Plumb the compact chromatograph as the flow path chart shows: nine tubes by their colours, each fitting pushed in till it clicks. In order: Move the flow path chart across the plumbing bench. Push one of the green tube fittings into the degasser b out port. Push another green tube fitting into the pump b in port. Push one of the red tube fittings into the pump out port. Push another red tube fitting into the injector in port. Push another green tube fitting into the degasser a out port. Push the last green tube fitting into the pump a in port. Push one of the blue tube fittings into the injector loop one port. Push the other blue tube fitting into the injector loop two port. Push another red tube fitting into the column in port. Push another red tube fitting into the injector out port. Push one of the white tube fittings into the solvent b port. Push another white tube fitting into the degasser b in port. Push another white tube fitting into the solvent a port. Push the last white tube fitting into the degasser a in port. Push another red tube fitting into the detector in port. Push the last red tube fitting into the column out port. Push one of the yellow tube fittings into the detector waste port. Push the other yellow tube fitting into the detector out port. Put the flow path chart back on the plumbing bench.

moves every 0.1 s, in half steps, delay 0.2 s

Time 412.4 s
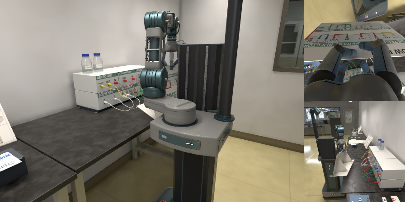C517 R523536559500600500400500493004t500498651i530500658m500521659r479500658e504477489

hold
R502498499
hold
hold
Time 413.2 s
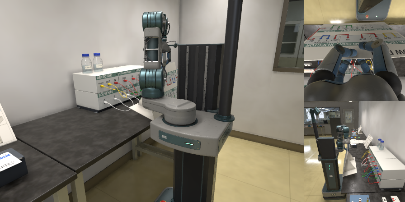C517 R514537562500600500402500481004t500498650i530500658m500521659r478500658e502477491

R457516526t500510493m500495499
R484504508
Rt500510493
hold
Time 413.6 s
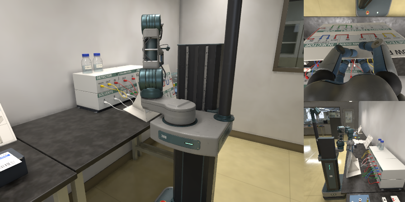C517 R505541568500600499402500481004t500499650i530500658m500521660r478500659e500479496

hold
R500500500
R489502510
R465510532
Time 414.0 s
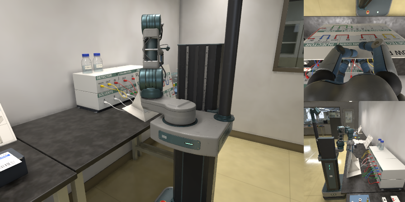C517 R505541568500600500402500481004t500499650i530500658m500522660r478500659e500479496

R436520555
R412530565
R407534559
R423528542
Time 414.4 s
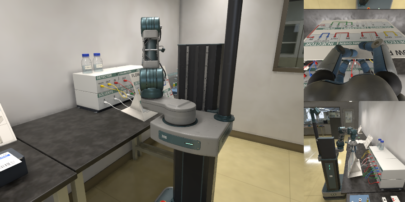C517 R493545577500600499402500481004t500499650i530500658m500522660r477500659e497483506

R456518523r506500498
Rt500507495m500494498r507500497
R500504504504500503500m499492497r508501497
Rt500507496m499492497r508501497
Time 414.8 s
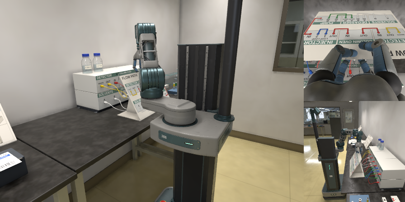C517 R482549583501600499402501481006t500499650i530500658m500524661r475500660e492487512

R502504504m499492497r509501497
Rm499492497r507501497
hold
hold
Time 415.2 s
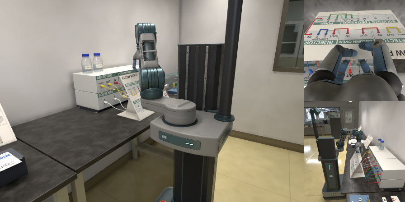C517 R482549583501600500402501481006t500499650i530500658m500524661r475500660e492487512

hold
hold
R502504504
R494504510
R484502517
